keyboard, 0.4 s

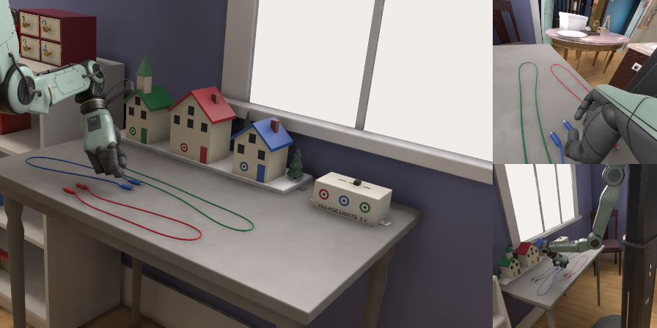R -268 524 1356, 37 91 16, 7 14 -99, 10, tips 22 36 129, 23 77 130, 8 53 90, -13 48 80. Base. Camera 1347, 3 33 94, 100 -9 0

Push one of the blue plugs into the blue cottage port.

> a2 f1 s1 e1 l1
